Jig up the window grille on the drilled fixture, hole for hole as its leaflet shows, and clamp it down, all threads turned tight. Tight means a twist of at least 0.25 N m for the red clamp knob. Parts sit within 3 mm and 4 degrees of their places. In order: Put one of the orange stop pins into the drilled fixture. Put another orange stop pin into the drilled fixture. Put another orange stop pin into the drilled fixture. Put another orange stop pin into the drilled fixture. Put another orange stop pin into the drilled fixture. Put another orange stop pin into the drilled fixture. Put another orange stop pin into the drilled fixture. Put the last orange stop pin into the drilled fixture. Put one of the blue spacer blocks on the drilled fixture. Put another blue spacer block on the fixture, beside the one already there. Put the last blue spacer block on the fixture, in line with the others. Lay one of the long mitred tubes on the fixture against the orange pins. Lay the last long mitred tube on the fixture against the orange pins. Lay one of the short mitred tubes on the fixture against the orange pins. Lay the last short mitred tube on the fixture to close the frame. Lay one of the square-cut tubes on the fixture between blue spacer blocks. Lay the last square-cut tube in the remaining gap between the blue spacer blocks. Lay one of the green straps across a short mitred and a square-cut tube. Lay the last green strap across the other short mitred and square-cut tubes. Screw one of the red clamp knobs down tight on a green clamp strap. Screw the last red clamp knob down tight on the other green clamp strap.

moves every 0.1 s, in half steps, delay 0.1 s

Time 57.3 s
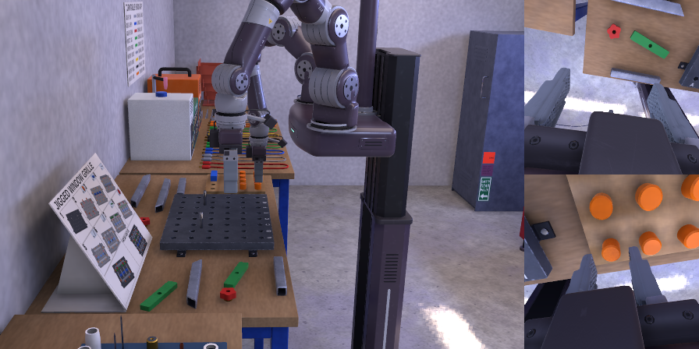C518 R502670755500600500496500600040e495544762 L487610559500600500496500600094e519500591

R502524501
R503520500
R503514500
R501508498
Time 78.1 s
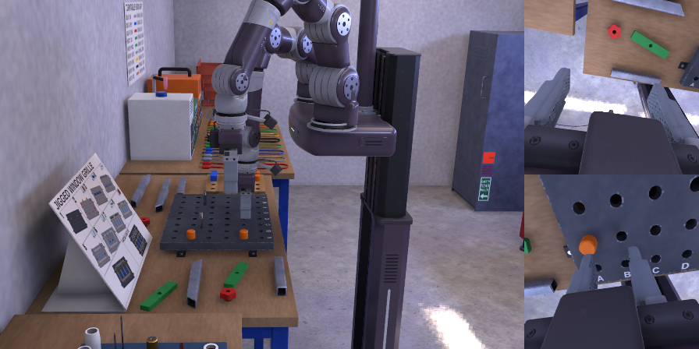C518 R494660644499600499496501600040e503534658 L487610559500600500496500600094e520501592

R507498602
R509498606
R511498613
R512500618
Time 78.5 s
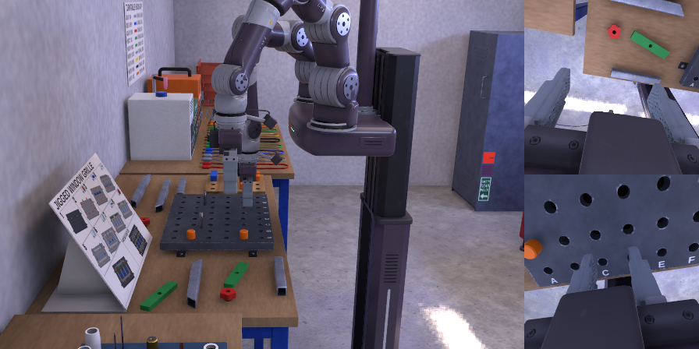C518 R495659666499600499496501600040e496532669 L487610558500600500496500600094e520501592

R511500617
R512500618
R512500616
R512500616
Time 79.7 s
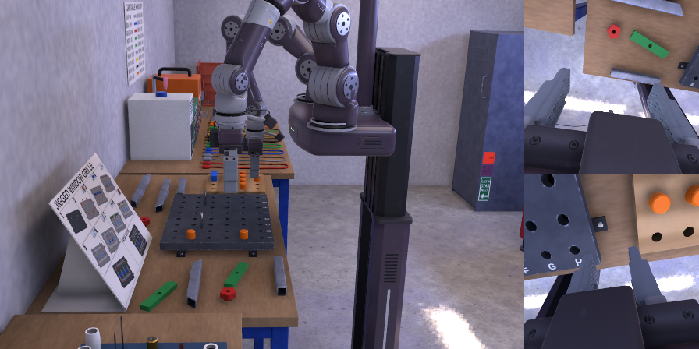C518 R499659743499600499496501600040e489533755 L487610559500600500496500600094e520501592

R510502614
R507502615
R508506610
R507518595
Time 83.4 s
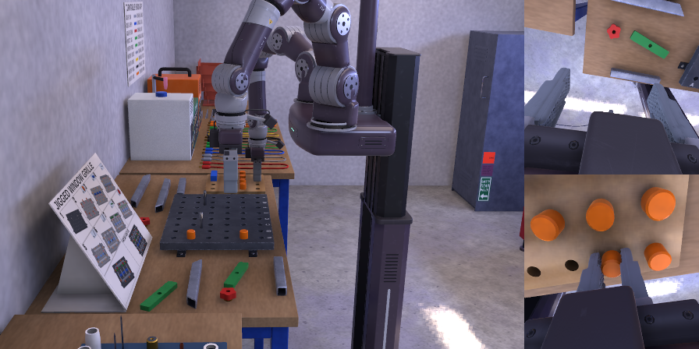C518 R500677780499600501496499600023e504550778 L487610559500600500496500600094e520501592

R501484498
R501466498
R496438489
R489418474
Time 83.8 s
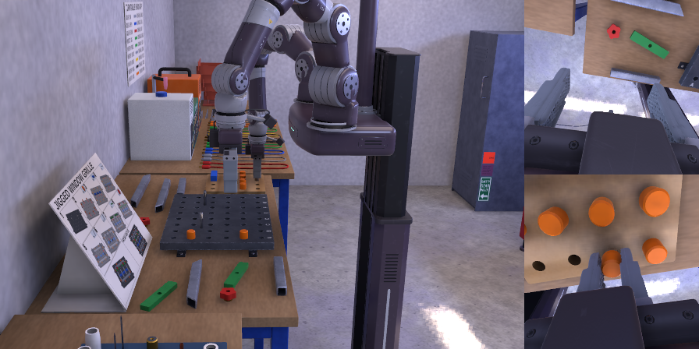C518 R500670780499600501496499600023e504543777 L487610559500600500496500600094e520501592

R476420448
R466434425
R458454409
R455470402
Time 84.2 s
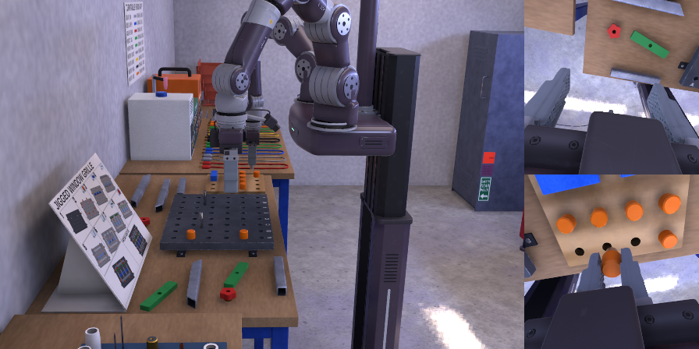C518 R494656768499600502497498600023e500531767 L487610559500600500496500600094e520501592

R455482400
R454488401
R454494401
R453496398
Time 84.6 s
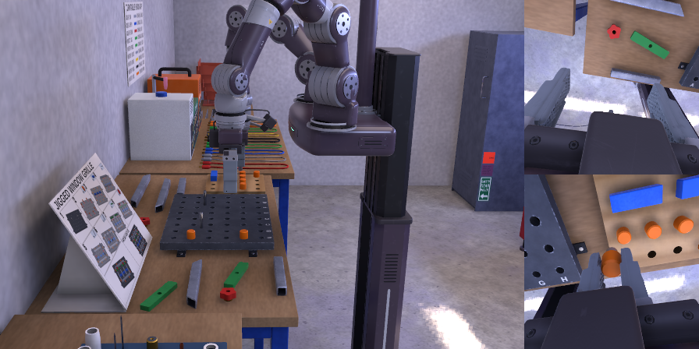C518 R483653744500600501497499600023e486526743 L487610559500600500496500600094e520501592

R452498400
R452498400
R452498403
R454498407e479502415 Le500502500
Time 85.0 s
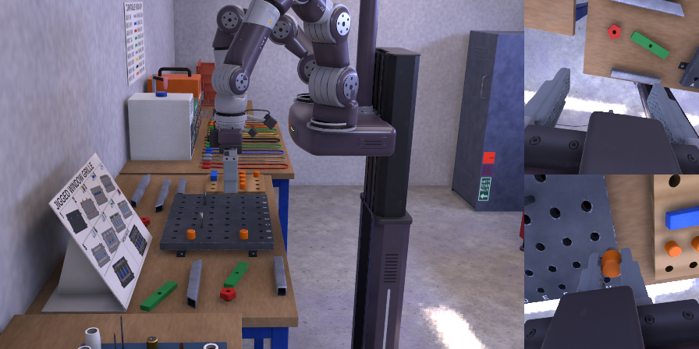C518 R475653724499600501497499600023e481526727 L487610559500600500496500600094e520501592

R461498424
R470498446
R474498458
R478498459
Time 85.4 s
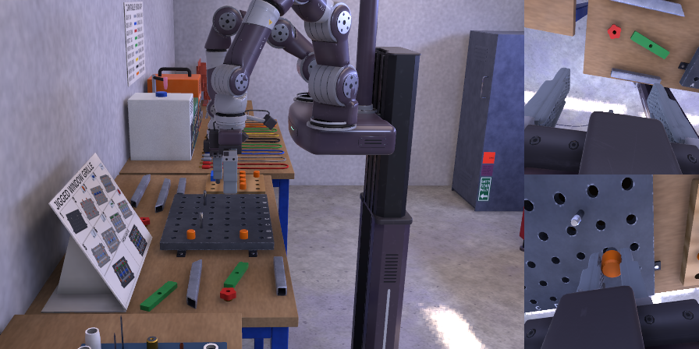C518 R468653709499600500496500600023e478527712 L487610559500600500496500600094e520501592

R477498453
R467498431
R455496410
R452498400
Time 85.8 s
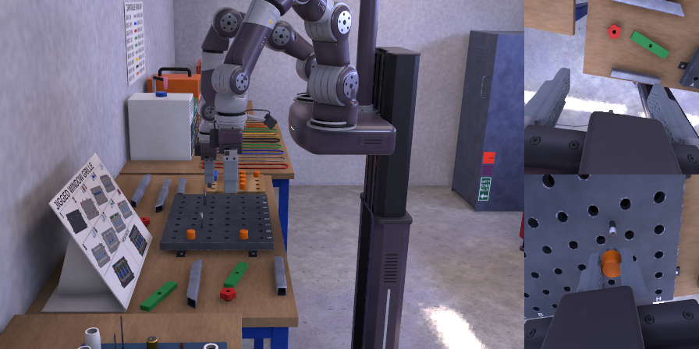C518 R460653693499600501496499600023e478528699 L487610559500600500496500600094e520501592

R452500400
R452502400
R452506403
R454516404
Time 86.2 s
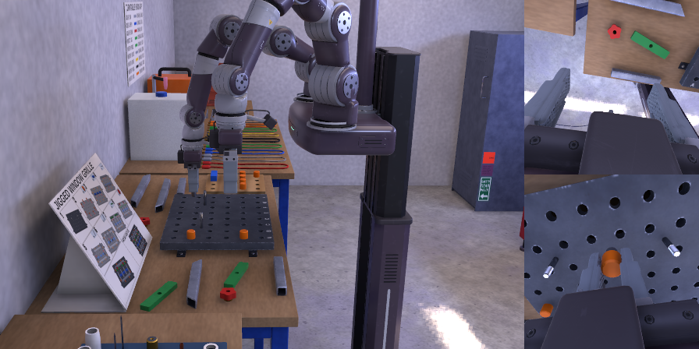C518 R450654672500600501496499600023e479535686 L487610558500600500496500600094e520501592

R456530411
R467544431
R479548455
R489540477
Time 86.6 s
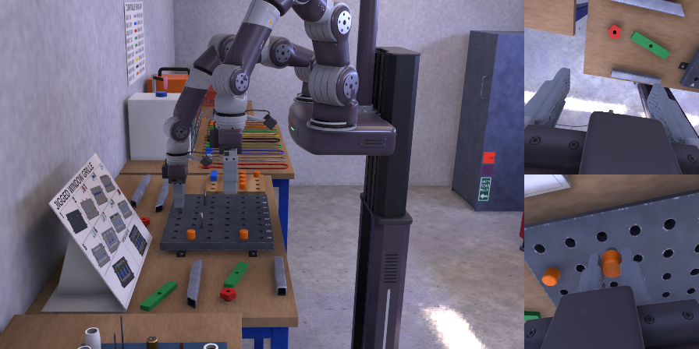C518 R443661657500600501497499600023e479545679 L487610558500600500496500600094e520501592

R498528493
hold
R503502502
hold
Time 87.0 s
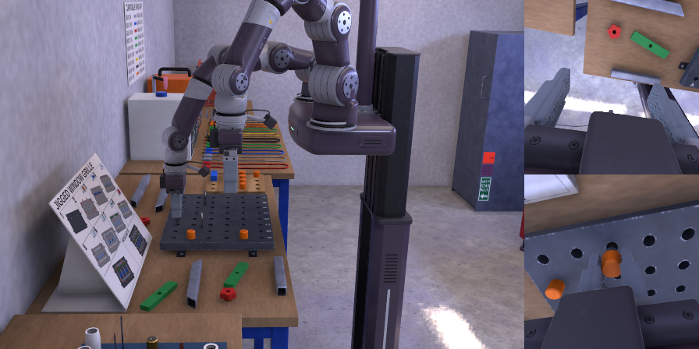C518 R442666655499600500496500600023e478553677 L487610559500600500496500600094e520501592

hold
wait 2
R501498506
hold
hold
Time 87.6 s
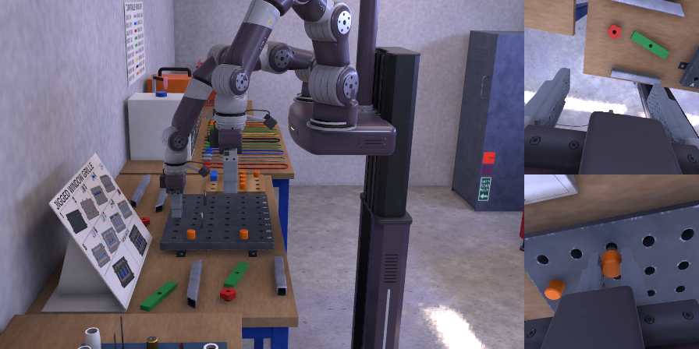C518 R442666655499600500496500600023e478553678 L487610559500600500496500600094e520501592

hold
R502498501
R502502501
R502506501
R500508503
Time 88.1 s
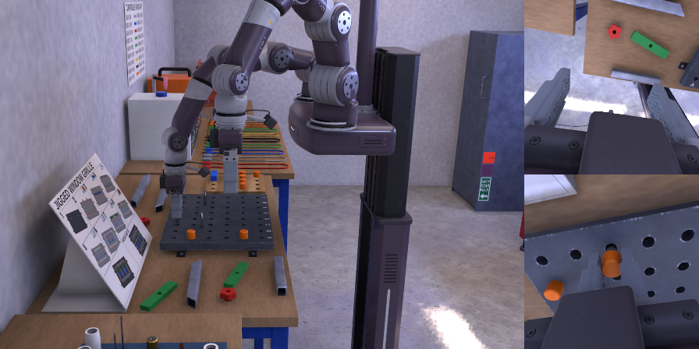C518 R442667655499600500496500600023e478554678 L487610559500600500496500600094e520501592

R500508503
R502508501
R502508501
R502508501
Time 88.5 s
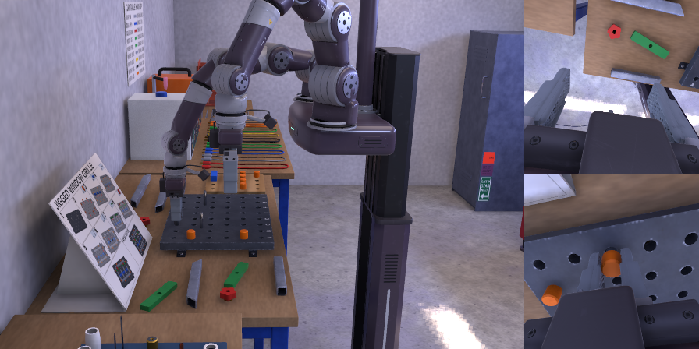C518 R442669655499600500496500600023e478556678 L487610559500600500496500600094e520501592

R500510503
R500510503
R500508503
R500508503
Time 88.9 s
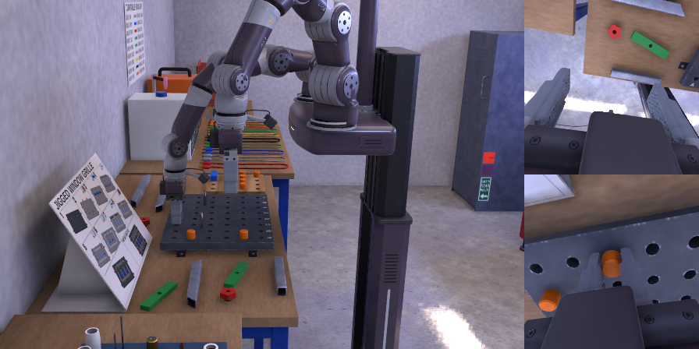C518 R442672655499600500496500600023e478558678 L487610558500600500496500600094e520501592

R500506503
hold
R500500503
hold
hold
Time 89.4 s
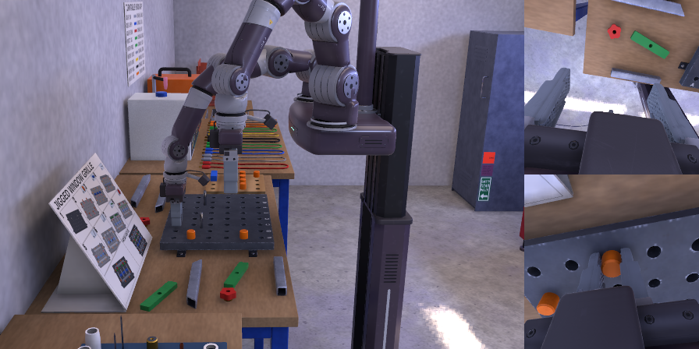C518 R442673655499600500496500600023e478560678 L487610558500600500496500600094e520501592

R500498503500500500511
hold
hold
hold
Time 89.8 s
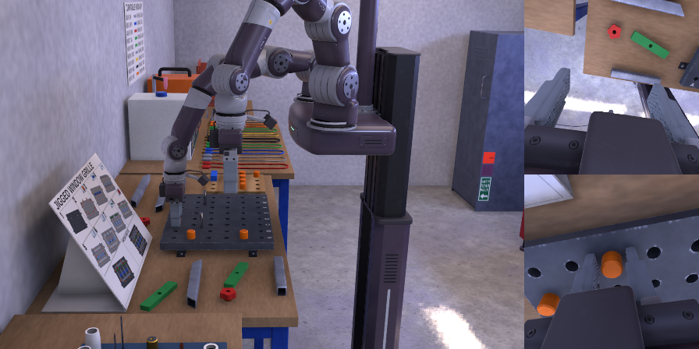C518 R442673655500600500496500600034e477560678 L487610559500600500496500600094e520501592

R504494501
R504480501
R505462506499500502506
R511438523
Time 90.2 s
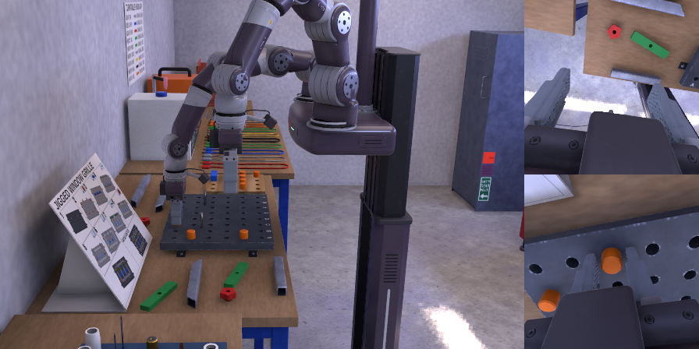C518 R442670655499600500496500600034e478558678 L487610558500600500496500600094e520501592

R521428545
R532438571
R541458590501500498500
R545476598
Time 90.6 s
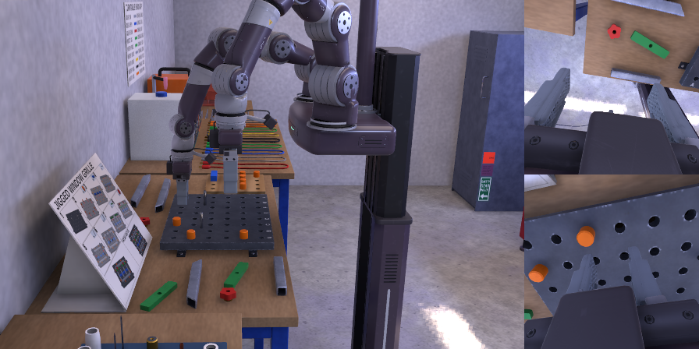C518 R447658666498600499496501600040e478542683 L487610558500600500496500600094e520501592

R547486602
R547492602
R547496602
R548500603
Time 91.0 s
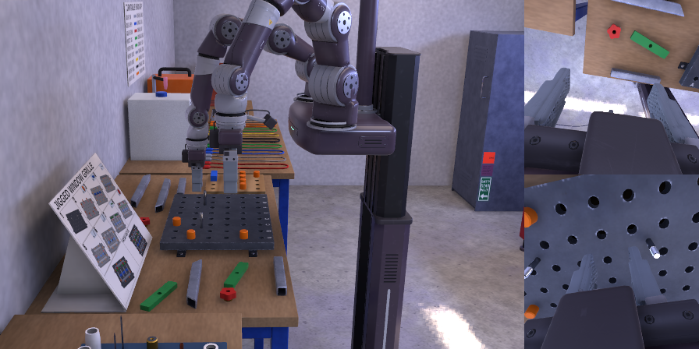C518 R456655690498600499496501600040e477531698 L487610559500600500496500600094e520501592

R550500601
R548500600
R545500600
R546500603501500498500
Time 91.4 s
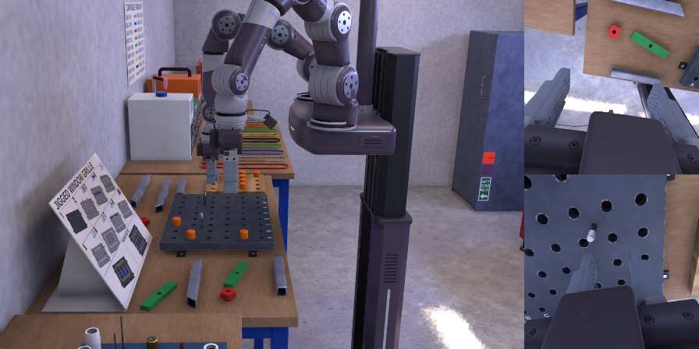C518 R465655709499600500496500600040e477529709 L487610559500600500496500600094e520501592

R545500600
R545498600
R544498602
R544498602
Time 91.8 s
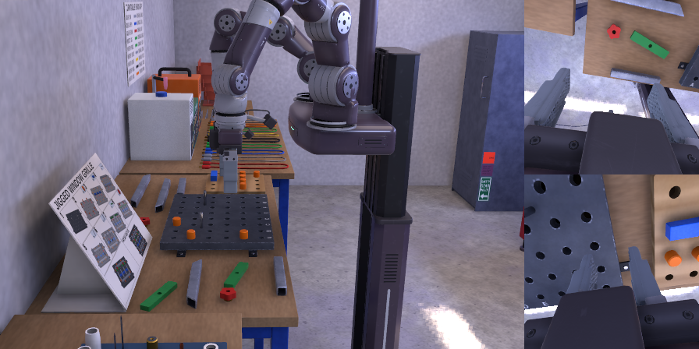C518 R475655733499600500496500600040e481528734 L487610559500600500496500600094e520501592

R545500600
R546500599
R546500599
R546500599
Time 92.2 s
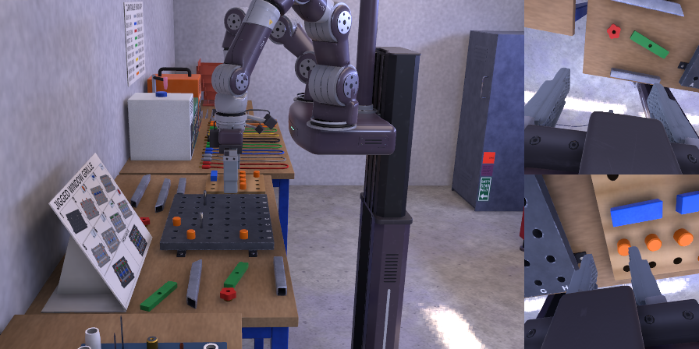C518 R482655752499600500496500600040e487528749 L487610559500600500496500600094e520501592

R546502599
R546502599
R545504598
R545512598
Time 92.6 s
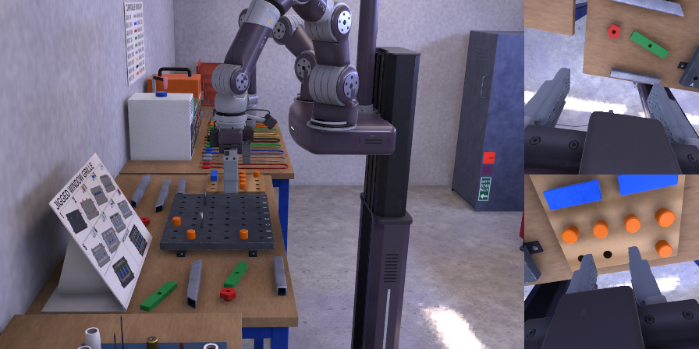C518 R493656776500600500496500600040e501530769 L487610559500600500496500600094e520501592

R540522594
R533536577
R525542553
R514536528
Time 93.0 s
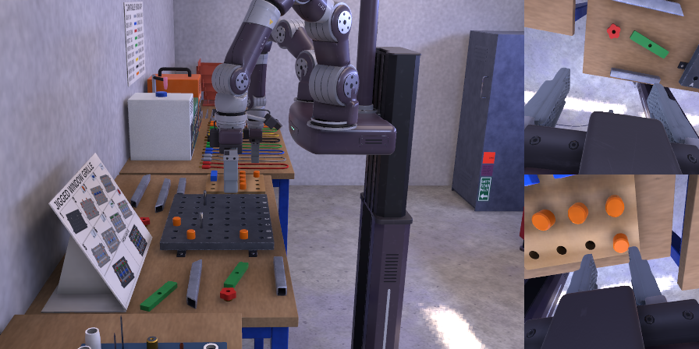C518 R499662791500600500496500600040e508535778 L487610559500600500496500600094e520501592

R506524509
R503512502502500501500
hold
hold
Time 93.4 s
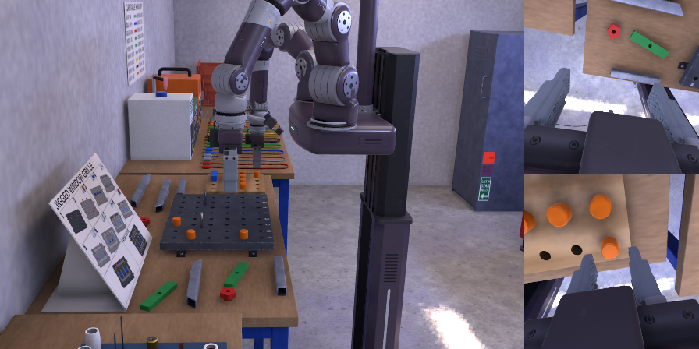C518 R500666794499600501496499600040e509541781 L487610559500600500496500600094e520501592

hold
hold
hold
R501498496
hold
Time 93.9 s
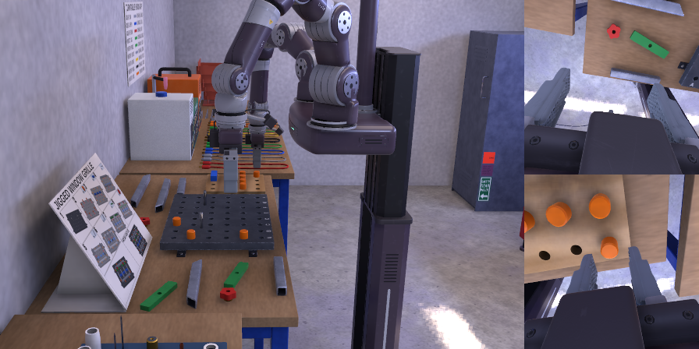C518 R500666794499600501496499600040e509541781 L487610559500600500496500600094e520501592

hold
hold
R501510498
R501520498
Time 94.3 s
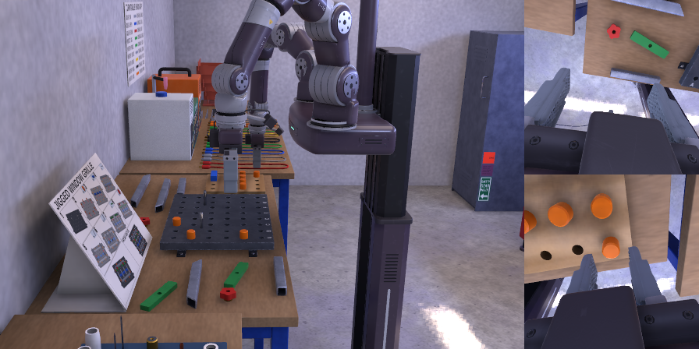C518 R500666793499600501496499600040e509541781 L487610559500600500496500600094e520501592

R501526498
R501526498
R501526498
R501522498
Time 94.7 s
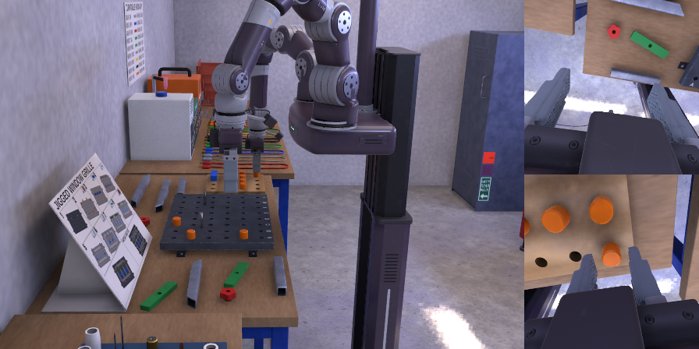C518 R500672793499600501496499600040e508546782 L487610559500600500496500600094e520501592

R501518498
R501514498
R503508500
hold
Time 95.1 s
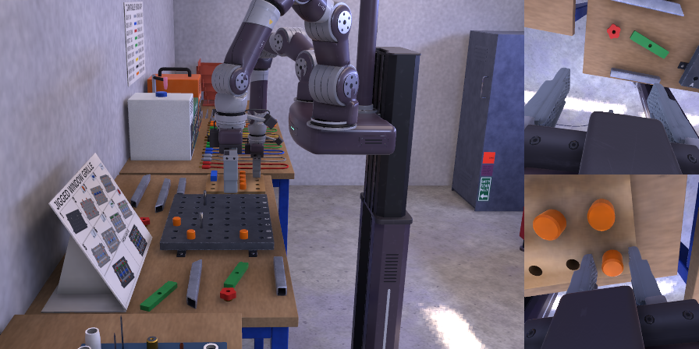C518 R500677793499600501496499600040e508551782 L487610559500600500496500600094e520501592

hold
hold
R500498500500500500460
hold
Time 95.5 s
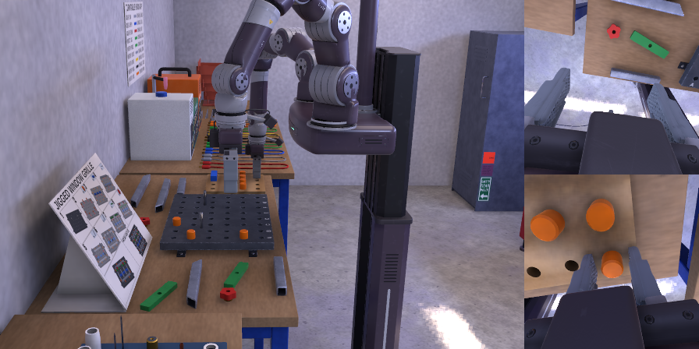C518 R500677793499600501496499600039e508551782 L487610559500600500496500600094e520501592

R501498498
hold
R501490498
R503476500
R501456488
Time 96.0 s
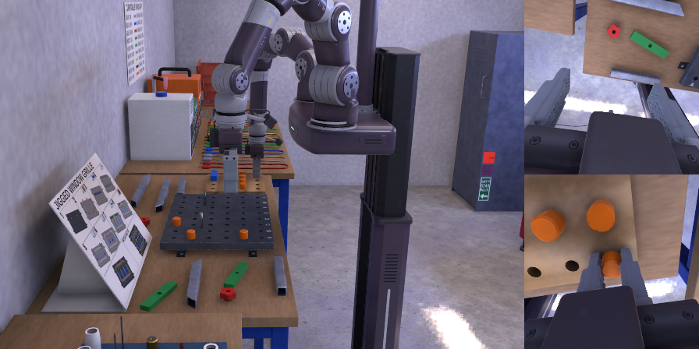C518 R500676793499600501496499600023e508550782 L487610559500600500496500600094e520501592

R502440467
R505444436
R504468411e469464467 Le500502500
R504488394
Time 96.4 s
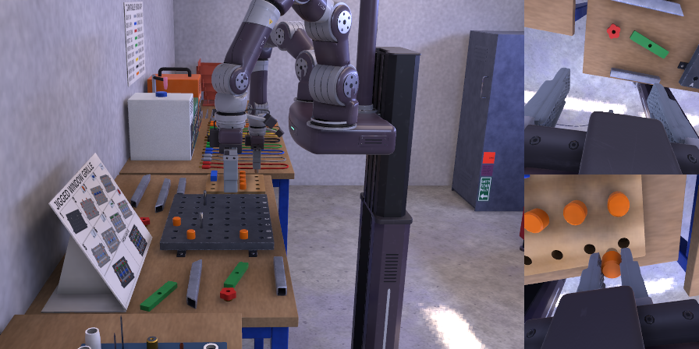C518 R500666786499600501496499600023e507539778 L487610559500600500496500600094e520501592

R503496388
R503498388
R503498388
R504498386
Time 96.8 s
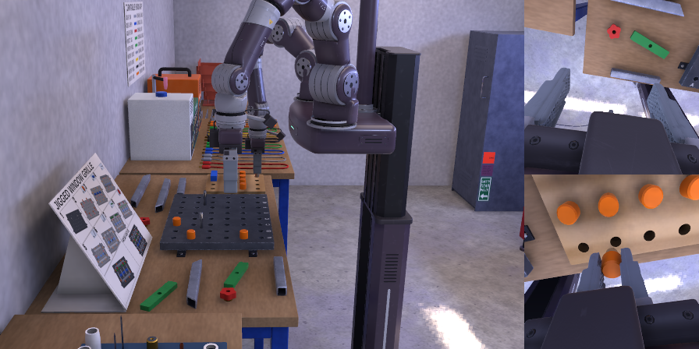C518 R501664763499600501496498600023e497538768 L487610559500600500496500600094e520501592

R506498388
R506498388497500500500
R505500389
R503500388
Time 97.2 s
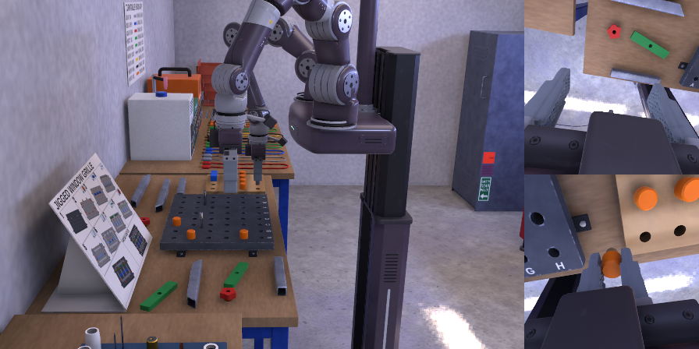C518 R502664739499600501496499600023e484540749 L487610559500600500496500600094e520501592

R505498389
R505498389
R506500388
R503500388
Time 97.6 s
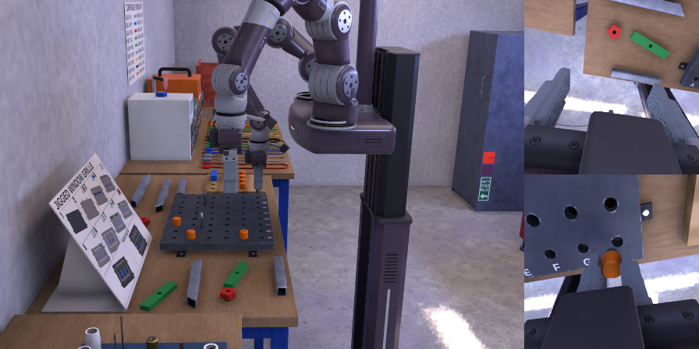C518 R503664713499600501496499600023e478542706 L487610559500600500496500600094e520501592

R502500390
R504500391
R504498391
R502498390
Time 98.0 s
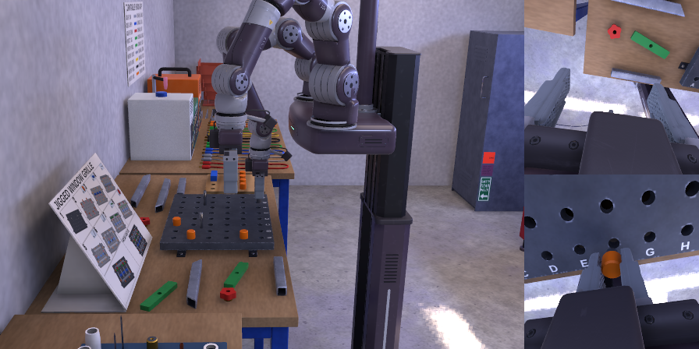C518 R503664692499600501496499600023e486541682 L487610558500600500496500600094e520501592

R502500390
R502502397
R502502410
R501504431
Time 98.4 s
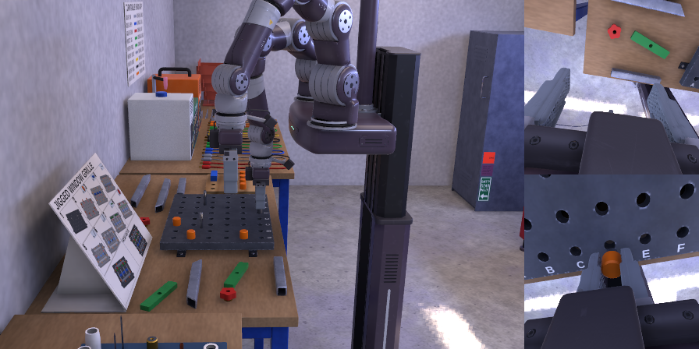C518 R504665669499600500496500600023e499538664 L487610558500600500496500600094e520501592

R501508458
R500510480
hold
hold
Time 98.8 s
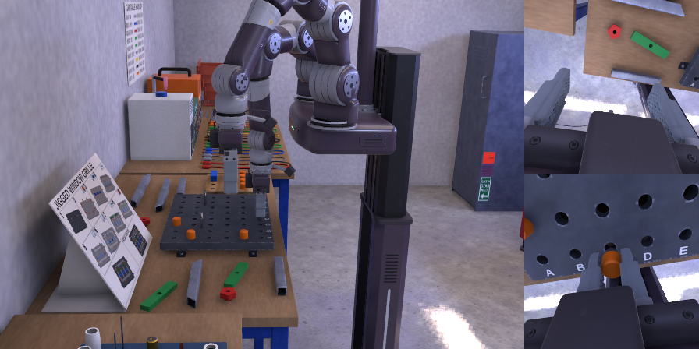C518 R505667658500600500496500600023e504540659 L487610559500600500496500600094e520501592

hold
hold
hold
R502498504
hold
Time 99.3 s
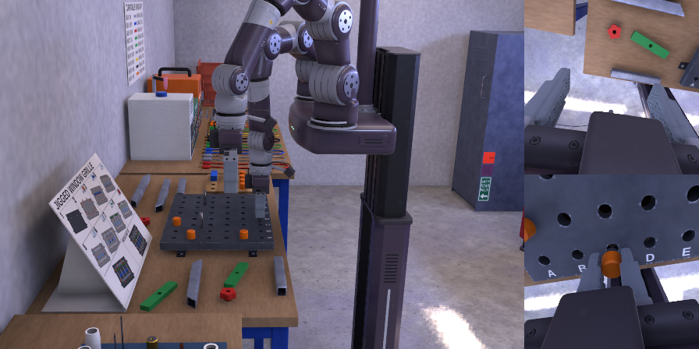C518 R505667658500600499496501600023e504539659 L487610558500600500496500600094e520501592

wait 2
R502500501
R503504502
R503508502
R503508502
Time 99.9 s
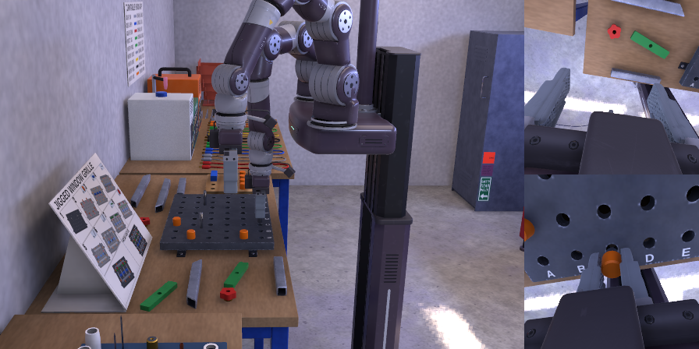C518 R505667658500600499496500600023e504540659 L487610558500600500496500600094e520501592

R502508501
R502510501
R502510501
R502508501
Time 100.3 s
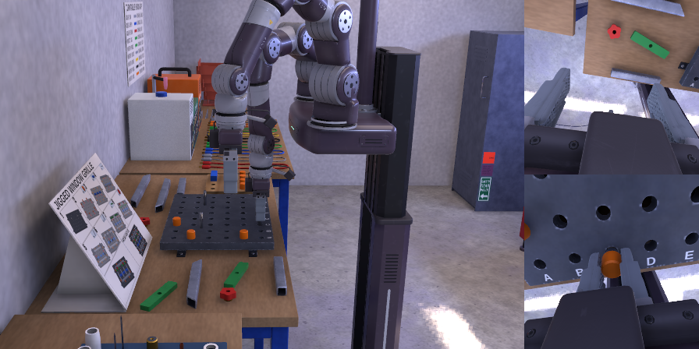C518 R505670658500600499496501600023e504543658 L487610559500600500496500600094e520501592

R502508501
R500510503
R500510503
R503508502
